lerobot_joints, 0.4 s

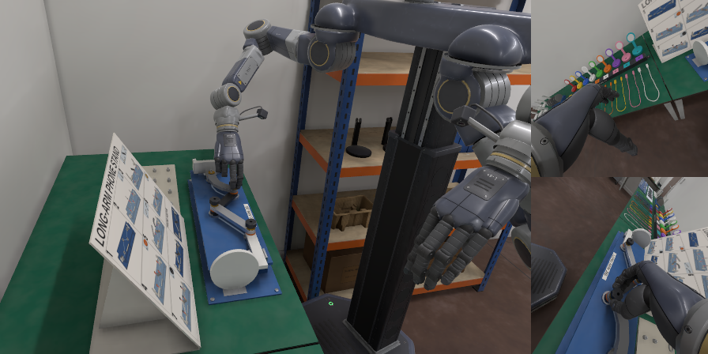R joints 76 87 -119 109 -70 37 124, 362 -213 96, 0 0 -100, 32 95 0, 20, tips 15 28 124, 24 62 126, 7 64 125, -10 42 56, -22 42 51. L joints 91 49 -41 123 65 -110 -1, 337 397 280, 0 0 -100, -100 0 0, 96, tips 15 12 123, 21 -106 124, 4 -106 125, -13 -107 122, -28 -104 102. Torso joints 620. Base. Camera 781 628 613, -47 -75 -47, -87 50 6
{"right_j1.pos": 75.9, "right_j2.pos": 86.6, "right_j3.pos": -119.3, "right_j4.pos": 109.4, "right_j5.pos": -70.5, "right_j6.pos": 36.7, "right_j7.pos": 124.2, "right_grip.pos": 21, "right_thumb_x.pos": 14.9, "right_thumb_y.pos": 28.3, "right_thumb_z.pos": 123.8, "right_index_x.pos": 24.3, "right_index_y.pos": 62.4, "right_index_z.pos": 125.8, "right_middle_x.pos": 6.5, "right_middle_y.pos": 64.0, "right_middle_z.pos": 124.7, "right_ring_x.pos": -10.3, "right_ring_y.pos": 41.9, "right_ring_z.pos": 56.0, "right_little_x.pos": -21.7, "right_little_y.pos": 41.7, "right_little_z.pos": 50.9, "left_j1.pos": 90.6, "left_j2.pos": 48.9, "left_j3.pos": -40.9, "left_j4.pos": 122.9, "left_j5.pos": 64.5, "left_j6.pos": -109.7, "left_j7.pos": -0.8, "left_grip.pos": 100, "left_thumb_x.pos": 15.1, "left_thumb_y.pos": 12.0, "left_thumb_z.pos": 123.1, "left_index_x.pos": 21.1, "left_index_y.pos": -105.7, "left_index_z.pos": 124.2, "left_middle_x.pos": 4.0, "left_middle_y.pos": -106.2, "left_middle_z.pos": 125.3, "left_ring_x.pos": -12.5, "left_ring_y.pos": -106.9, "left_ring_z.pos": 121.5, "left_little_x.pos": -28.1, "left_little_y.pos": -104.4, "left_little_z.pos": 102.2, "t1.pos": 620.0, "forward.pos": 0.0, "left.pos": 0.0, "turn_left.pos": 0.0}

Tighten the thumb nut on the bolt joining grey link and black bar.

{"right_j1.pos": 74.4, "right_j2.pos": 93.7, "right_j3.pos": -126.3, "right_j4.pos": 114.4, "right_j5.pos": -77.3, "right_j6.pos": 21.8, "right_j7.pos": 143.8, "right_grip.pos": 7, "right_thumb_x.pos": 15.2, "right_thumb_y.pos": 27.3, "right_thumb_z.pos": 123.8, "right_index_x.pos": 24.3, "right_index_y.pos": 63.5, "right_index_z.pos": 125.8, "right_middle_x.pos": 6.4, "right_middle_y.pos": 64.9, "right_middle_z.pos": 124.7, "right_ring_x.pos": -10.3, "right_ring_y.pos": 41.1, "right_ring_z.pos": 56.0, "right_little_x.pos": -21.3, "right_little_y.pos": 41.7, "right_little_z.pos": 50.7, "left_j1.pos": 90.4, "left_j2.pos": 49.4, "left_j3.pos": -40.6, "left_j4.pos": 123.0, "left_j5.pos": 64.9, "left_j6.pos": -110.0, "left_j7.pos": -0.4, "left_grip.pos": 100, "left_thumb_x.pos": 15.1, "left_thumb_y.pos": 12.0, "left_thumb_z.pos": 123.1, "left_index_x.pos": 21.1, "left_index_y.pos": -105.7, "left_index_z.pos": 124.2, "left_middle_x.pos": 4.0, "left_middle_y.pos": -106.2, "left_middle_z.pos": 125.3, "left_ring_x.pos": -12.5, "left_ring_y.pos": -106.9, "left_ring_z.pos": 121.5, "left_little_x.pos": -28.1, "left_little_y.pos": -104.4, "left_little_z.pos": 102.2, "t1.pos": 617.6, "forward.pos": 0.2, "left.pos": -0.2, "turn_left.pos": 0.0}
